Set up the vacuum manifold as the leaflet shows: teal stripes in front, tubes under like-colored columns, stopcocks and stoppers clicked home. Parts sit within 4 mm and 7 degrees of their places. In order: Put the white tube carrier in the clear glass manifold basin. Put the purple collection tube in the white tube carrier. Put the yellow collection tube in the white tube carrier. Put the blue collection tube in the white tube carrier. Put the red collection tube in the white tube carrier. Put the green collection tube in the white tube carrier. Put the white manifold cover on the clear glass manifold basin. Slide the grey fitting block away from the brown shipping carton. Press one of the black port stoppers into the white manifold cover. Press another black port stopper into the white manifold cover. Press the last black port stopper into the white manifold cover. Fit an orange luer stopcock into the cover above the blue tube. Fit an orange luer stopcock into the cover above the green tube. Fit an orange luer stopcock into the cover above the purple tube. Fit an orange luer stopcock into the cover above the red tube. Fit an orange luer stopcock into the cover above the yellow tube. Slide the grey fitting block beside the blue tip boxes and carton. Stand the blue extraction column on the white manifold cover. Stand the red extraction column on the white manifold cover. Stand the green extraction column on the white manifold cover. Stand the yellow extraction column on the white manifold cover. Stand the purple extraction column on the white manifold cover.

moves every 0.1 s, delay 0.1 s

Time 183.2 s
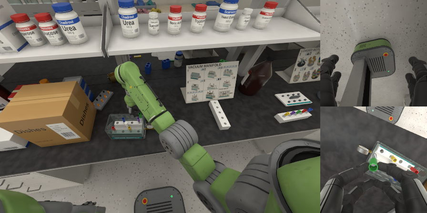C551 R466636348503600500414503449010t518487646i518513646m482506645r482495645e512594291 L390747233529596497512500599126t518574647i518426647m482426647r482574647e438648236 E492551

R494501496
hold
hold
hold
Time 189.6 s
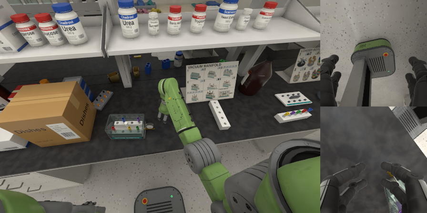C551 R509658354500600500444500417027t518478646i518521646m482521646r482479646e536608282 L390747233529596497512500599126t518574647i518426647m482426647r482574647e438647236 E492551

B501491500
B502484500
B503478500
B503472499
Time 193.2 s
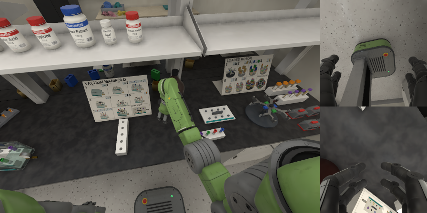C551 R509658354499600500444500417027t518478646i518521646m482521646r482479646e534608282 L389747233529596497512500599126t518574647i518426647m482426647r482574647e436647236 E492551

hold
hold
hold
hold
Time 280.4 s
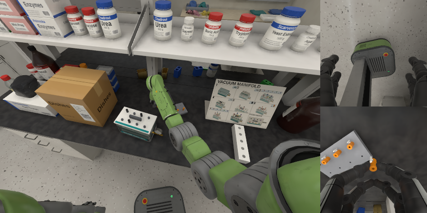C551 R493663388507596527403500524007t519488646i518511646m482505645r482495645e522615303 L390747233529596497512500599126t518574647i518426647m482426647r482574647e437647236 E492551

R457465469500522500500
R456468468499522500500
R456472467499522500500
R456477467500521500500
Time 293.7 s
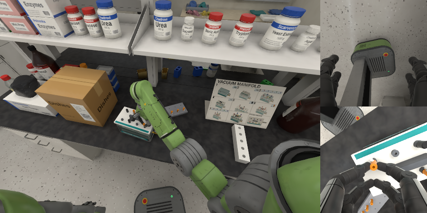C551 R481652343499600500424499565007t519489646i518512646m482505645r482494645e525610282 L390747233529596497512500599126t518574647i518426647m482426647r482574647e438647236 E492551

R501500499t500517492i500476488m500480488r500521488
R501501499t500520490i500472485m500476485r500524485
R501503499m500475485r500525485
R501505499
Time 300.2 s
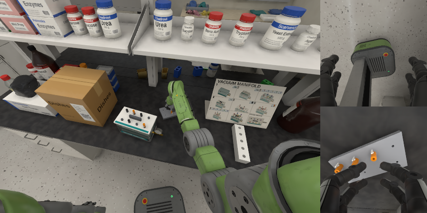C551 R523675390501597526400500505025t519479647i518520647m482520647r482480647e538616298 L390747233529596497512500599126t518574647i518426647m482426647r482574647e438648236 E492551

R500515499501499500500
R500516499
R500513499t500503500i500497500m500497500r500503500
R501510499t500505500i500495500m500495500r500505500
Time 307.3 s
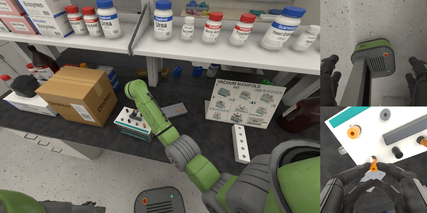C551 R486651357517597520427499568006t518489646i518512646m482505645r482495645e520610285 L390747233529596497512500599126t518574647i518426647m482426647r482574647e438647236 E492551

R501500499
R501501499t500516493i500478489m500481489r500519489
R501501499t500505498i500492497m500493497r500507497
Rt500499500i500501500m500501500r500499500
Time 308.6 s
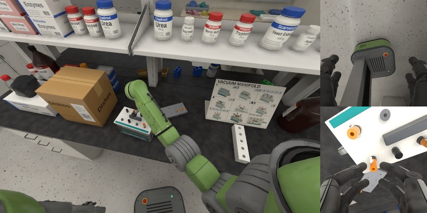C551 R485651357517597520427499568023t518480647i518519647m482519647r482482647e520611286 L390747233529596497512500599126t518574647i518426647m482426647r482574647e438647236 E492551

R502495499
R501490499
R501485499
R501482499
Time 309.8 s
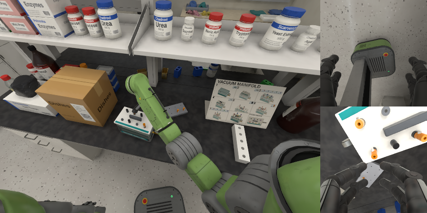C551 R493645362514597522417499556024t518480647i518520647m482520647r482480647e523607286 L390748233529596497512500599126t518574647i518426647m482426647r482574647e438648236 E492551

R544515527501468500500e525511500
R546519529501465499500
R546520529501465499500
R546522530501464500500
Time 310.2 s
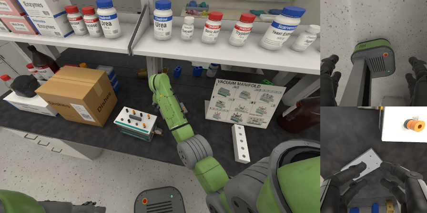C551 R510653375502596526400499510025t518480647i518520647m482520647r482480647e533611287 L390747233529596497512500599126t518574647i518426647m482426647r482574647e437648236 E492551

R546524530500464500500
R547526531501464500500
R548527531501464500500
R548529530501465500500
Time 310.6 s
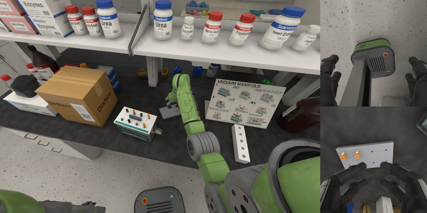C551 R527663386490597524407499465025t518480647i518520647m482520647r482480647e542612295 L390747233529596497512500599126t518574647i518426647m482426647r482574647e438648236 E492551

R546530528501468500500
R538529522501479499500
R528524516501490499500
R515514508
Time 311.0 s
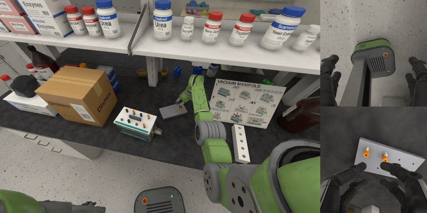C551 R542674395483597520423499436025t518480647i518520647m482520647r482480647e549610306 L389747232529596497512500599126t518574647i518426647m482426647r482574647e437647236 E492551

hold
hold
R499499498
R500500499500500500500
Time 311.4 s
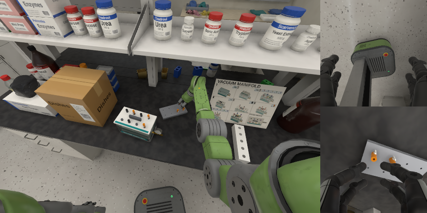C551 R544676396483596520423500436025t518480647i518520647m482520647r482480647e550610307 L390747233529596497512500599126t518574647i518426647m482426647r482574647e438648236 E492551

hold
R500504500
R499511500
R499515499
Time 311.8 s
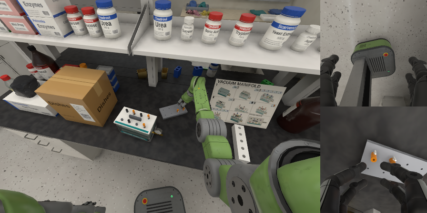C551 R543678397483597520423500436025t518480647i518520647m482520647r482480647e550611307 L390747232529596497512500599126t518574647i518426647m482426647r482574647e437647236 E492551

R500515498
R501513498t500505500i500495500m500495500r500505500
R501508499
R501505499t500505500i500495500m500494500r500505500
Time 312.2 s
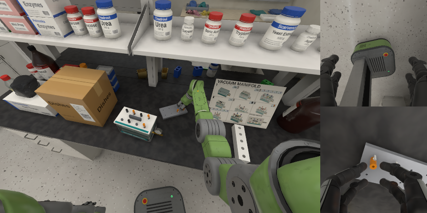C551 R543684397483597520423500436017t518484647i518517647m482516647r482483647e550612307 L390747232529596497512500599126t518574647i518426647m482426647r482574647e437647236 E492551

Rt500505500i500495500m500494500r500506500
R500500499t500505500i500495500m500494500r500505500
Rt500505500i500495500m500494500r500506500
Rt500500499i500499500m500494500r500506500
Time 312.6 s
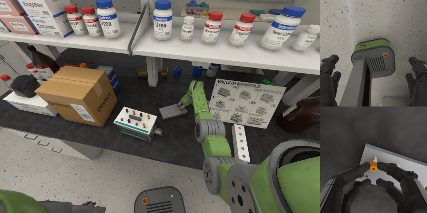C551 R543684397483597520423500436010t518488647i518514647m482510647r482489647e550613307 L390747233529596497512500599126t518574647i518426647m482426647r482574647e437647236 E492551

Rt500499500m500494500r500506500
Rt500502499i500497499m500498499r500502499
Rt500508498i500491497m500494497r500506497
Rt500512496i500485494m500488494r500512494
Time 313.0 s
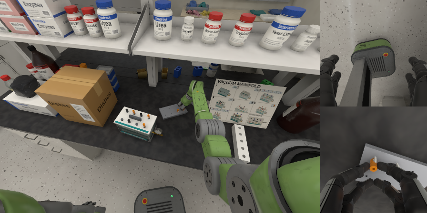C551 R543684397483597520423500436009t518488647i518513647m482506646r482493646e550613307 L390747233529596497512500599126t518574647i518426647m482426647r482574647e437647236 E492551

Rt500513495i500481492m500485492r500515492
R501498499
R501495499
R501490499m500486493r500514493
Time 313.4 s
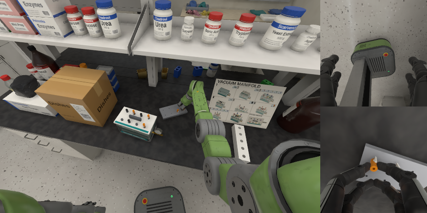C551 R543683397483597520423500436007t518489647i518512647m482505646r482494646e550612307 L390747232529596497512500599126t518574647i518426647m482426647r482574647e437647236 E492551

R500486499e500493501
R500487499e500493501
Re500496502
hold
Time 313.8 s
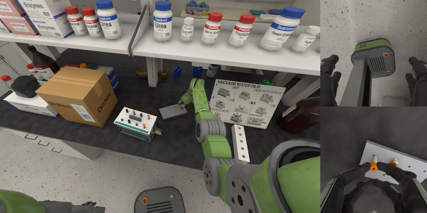C551 R543680397483596520423500436007t518489647i518512647m482505646r482494646e550611307 L390748233529596497512500599126t518574647i518426647m482426647r482574647e437647236 E492551

hold
hold
R491487495501501501500
R480475491502502501500
R467467486503505502500
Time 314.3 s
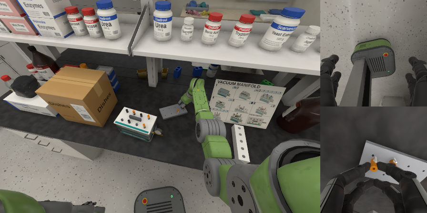C551 R539675395483596522422500437007t518489647i518512647m482505646r482494646e548612304 L389748232529596496512500599126t518574647i518426647m482426647r482574647e437647236 E492551

R457465480503509503500
R451466476503512503500
R449467475503513503500
R448469474503513502500e481500476 Le500501500
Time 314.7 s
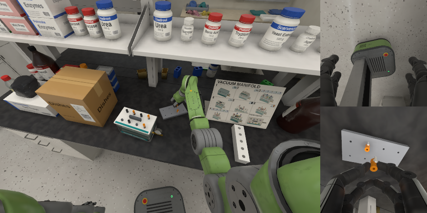C551 R520661387483594529413500450007t518489647i518512647m482505646r482494646e541615293 L390748233529596497512500599126t518574647i518426647m482426647r482574647e437647236 E492551

R449471473502513502500e481498479
R448472472501513501500e481496484
R447473472500513501500e479493489 Le502502500
R446474472499513501500e477490493
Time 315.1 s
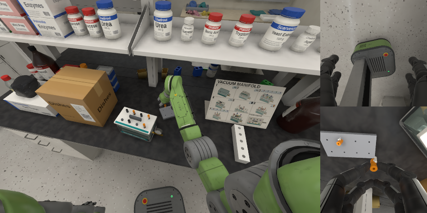C551 R498650376488593535406500467007t518489647i518512647m482505646r482494646e533613286 L390748233529596497512500599126t518574647i518426647m482426647r482574647e437647236 E492551

R446477471498513500500
R445478472498512500500
R444483472497511500500
R443488474496511500500
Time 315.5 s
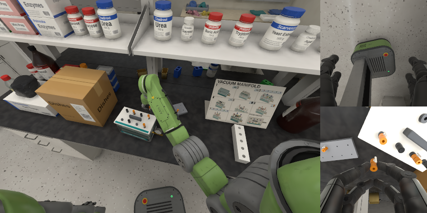C551 R478642366494594534402500483007t518489647i518512647m482505646r482494646e522608285 L390747233529596497512500599126t518574647i518426647m482426647r482574647e437647236 E492551

R442494476495510500500
R443504481495507500500
R445512485496504500500
R454518491497502501500
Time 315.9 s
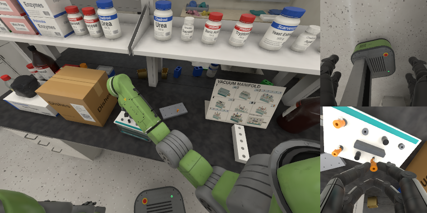C551 R454641357499596528400501496007t518489647i518512647m482505646r482494646e506602288 L390747233529596497512500599126t518574647i518426647m482426647r482574647e438648236 E492551

R466519496
R483513499
R496505499
hold
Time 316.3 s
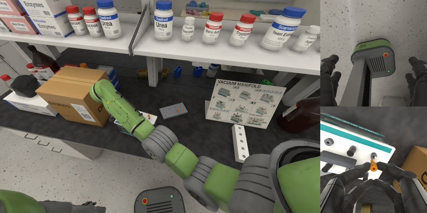C551 R442648355499597526400500497007t518489647i518512647m482505646r482494646e501601290 L390747233529596497512500599126t518574647i518426647m482426647r482574647e439647236 E492551

hold
hold
hold
R500499500
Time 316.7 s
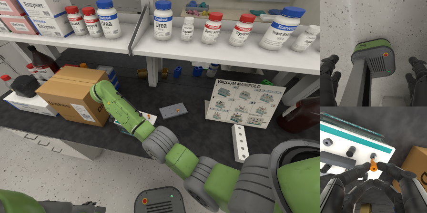C551 R442648356499596526400499497007t518489647i518512647m482505646r482494646e501602290 L390747233529596497512500599126t518574647i518426647m482426647r482574647e438648236 E492551

hold
R501499500
hold
hold
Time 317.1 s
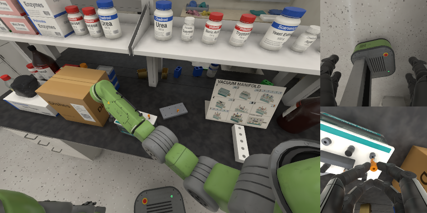C551 R442648356498596526400499497007t518489647i518512647m482505646r482494646e501602290 L390747233529596497512500599126t518574647i518426647m482426647r482574647e438648236 E492551

hold
R502500498e500497500
R503501498 Le500501500
R503501498500501500500
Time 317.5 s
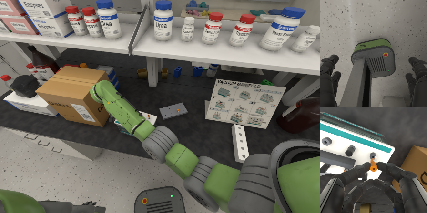C551 R442648356498596526400499496007t518489647i518512647m482505646r482494646e501602290 L390748233529596497512500599126t518574647i518426647m482426647r482574647e438647236 E492551

hold
hold
hold
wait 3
R502499498
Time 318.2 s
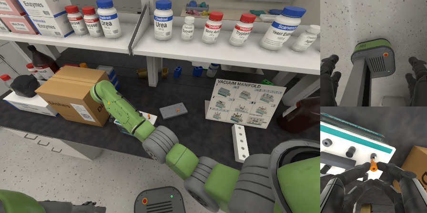C551 R442648356499596526400499497007t518489647i518512647m482505646r482494646e501601290 L390747233529596497512500599126t518574647i518426647m482426647r482574647e438648236 E492551

hold
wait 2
R501500499
R500501500500499499500
R500503500
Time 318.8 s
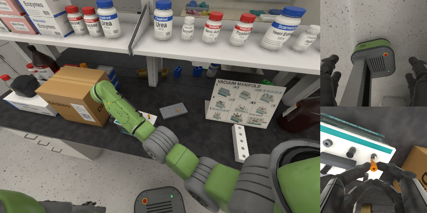C551 R442648355499596526400500497007t518489647i518512647m482505646r482494646e501601290 L390747233529596497512500599126t518574647i518426647m482426647r482574647e438648236 E492551

R501503499
R502504499
R502504499
hold
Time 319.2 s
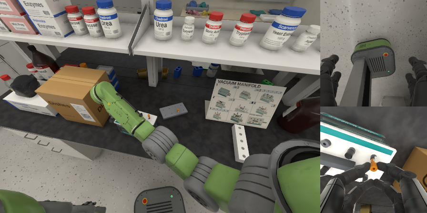C551 R442650356500597526400500497007t518489647i518512647m482505646r482494646e501602290 L390747233529596497512500599126t518574647i518426647m482426647r482574647e438648236 E492551

hold
hold
R501500499t500518491i500474487m500478488r500521488
R501502499t500521489i500470484m500475485r500525485
R501504499m500474484r500526484
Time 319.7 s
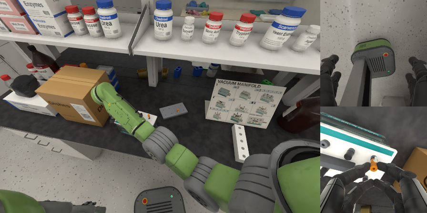C551 R442651356500596526400500497007t518489647i518512647m482505646r482494645e501602290 L390747233529596497512500599126t518574647i518426647m482426647r482574647e438648236 E492551

R502506499
R502509500
R501511500
R501512500
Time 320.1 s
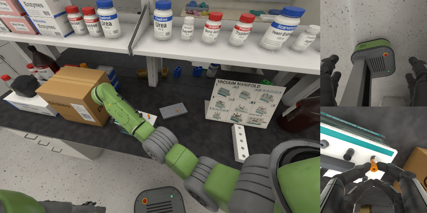C551 R442651357499596527400500496006t518490646i518512647m482505645r482495645e500603291 L390747233529596497512500599126t518574647i518426647m482426647r482574647e438648237 E492551

R502512499
hold
hold
R502507499
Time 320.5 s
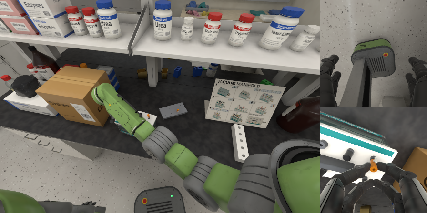C551 R441652357499596527400500496006t518490646i518512646m482505645r482495645e500603291 L390747233529596497512500599126t518574647i518426647m482426647r482574647e437648237 E492551

R502502499
R502498499
R502495498
R502494498
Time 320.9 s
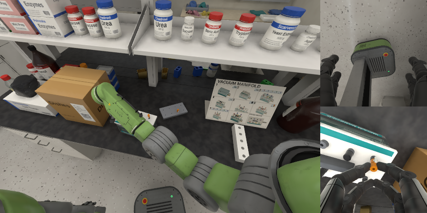C551 R442651356500597526400500497006t518490646i518512647m482505645r482495645e501603290 L390747233529596497512500599126t518574647i518426647m482426647r482574647e438648236 E492551

Ri500470483
hold
hold
R501500499
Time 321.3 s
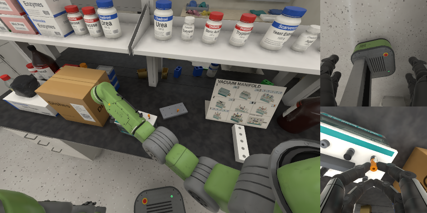C551 R442650355499596526400500496006t518489646i518512647m482505645r482495645e501602290 L390747233529596497512500599126t518574647i518426647m482426647r482574647e438648236 E492551

R501502499t500516492i500477488m500480489r500520489
R501501499t500506498i500492497m500493497r500507497
Rt500499500i500501500m500501500r500499500
Rt500499500i500501500m500501500r500499500
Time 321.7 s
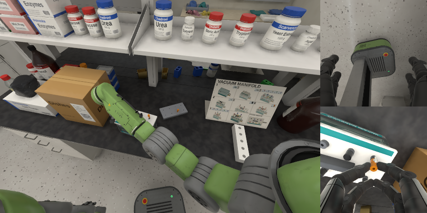C551 R442651355499596526400500497008t518489647i518512647m482505646r482494646e501603289 L390747233529596497512500599126t518574647i518426647m482426647r482574647e438648236 E492551

Rt500498500i500501500m500501500r500499500
Rt500498499i500501499m500502499r500498499
Rt500495500i500505500m500507500r500493500
Rt500494500i500507500m500511501r500490501
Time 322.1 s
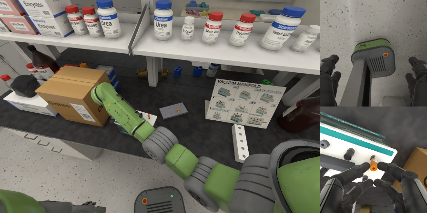C551 R442651356499596526400500497017t518484647i518517647m482510646r482489646e501603290 L390747233529596497512500599126t518574647i518426647m482426647r482574647e438648236 E492551

Ri500505500m500510501r500491501
Ri500501500
Rm500503500r500497500
hold
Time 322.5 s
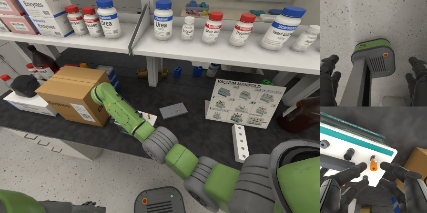C551 R442651355500597526400500497023t518480647i518519647m482519647r482481646e501603290 L390747233529596497512500599126t518574647i518426647m482426647r482574647e438648236 E492551

Rm500501500
R501497499
R501495499
R501489499
R502485499e499491501
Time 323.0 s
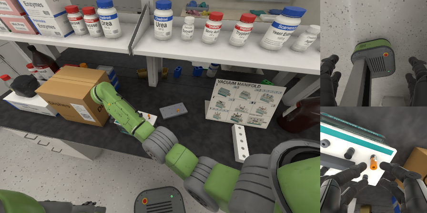C551 R442649355500597526400500496023t518480647i518519647m482519647r482481646e501602290 L390747233529596497512500599126t518574647i518426647m482426647r482574647e438648236 E492551

R501482499e499489501
R501484499e499489501 Le498499500
R501489499
hold
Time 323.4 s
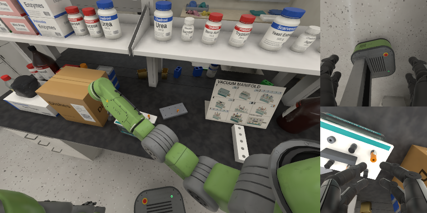C551 R442643356499596526400500496023t518480647i518519647m482519647r482481646e500598290 L390748233529596497512500599126t518574647i518426647m482426647r482574647e438647236 E492551

hold
hold
R515495504501501500500t500499500i500501500m500501500r500499500
R530491510502501500500
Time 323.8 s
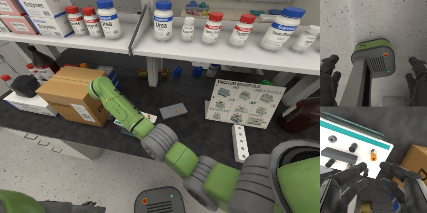C551 R444643356500596527400501497023t518480647i518519647m482519647r482481646e502599290 L390748233529596497512500599126t518574647i518426647m482426647r482574647e438647236 E492551

R544494516503501501500
R554501520504501501500
R559508521505502500500
R559512522506502499500
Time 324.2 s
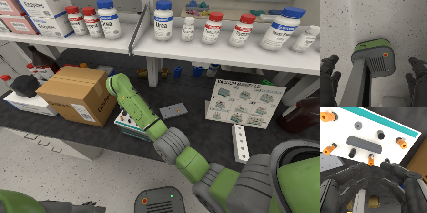C551 R467643366499594533400499499025t518479647i518520647m482520647r482480646e514605289 L390747233529596497512500599126t518574647i518426647m482426647r482574647e438647236 E492551

R558515522506502499500
R558516522505502499500e529517493
R557518521505502500500e528515493
R557519521505502500500e526515493
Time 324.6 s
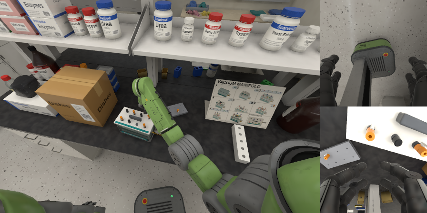C551 R488649374500592539400499501025t518479647i518520647m482520647r482480646e526613286 L390748233529596497512500599126t518574647i518426647m482426647r482574647e437647236 E492551

R557521521505501499500e524516494
R557522521506501499500e522514495
R556524520506502500500e521514495
R555526520505502500500e519515497 Le501501500
